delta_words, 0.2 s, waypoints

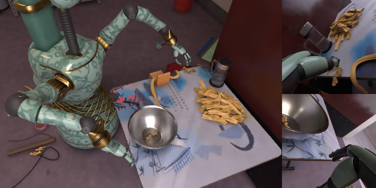R -70 727 311, 0 100 0, 90 0 -43, 81, tips 13 -10 103, 18 89 104, 3 90 105. L 224 741 867, 12 99 -8, -88 14 45, 12, tips 42 -58 84, 18 -81 106, 3 -83 105. Camera 789, 1 76 65, 100 -1 0

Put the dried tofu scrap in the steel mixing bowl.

R right 0 tipaway 0t500500500 L right 1 down 3 away 7 tipnear 5 cw 3 tipright 6 open 26t470537520i500511500m500512500
